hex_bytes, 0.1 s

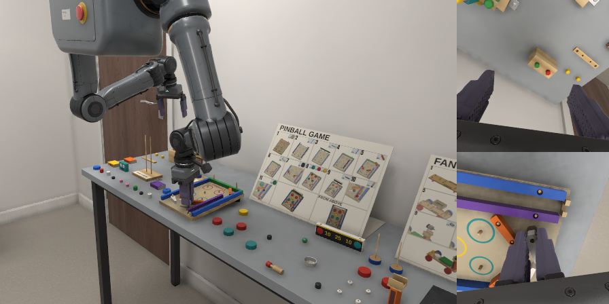R -118 490 1096, 5 100 5, -42 7 -90, 13. L -225 284 1528, 11 97 20, -94 3 33, 94. Base. Camera 536, 1 28 96, 100 -3 0

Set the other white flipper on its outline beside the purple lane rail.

7FE80281D800800800FF4800800800800800800000800800800
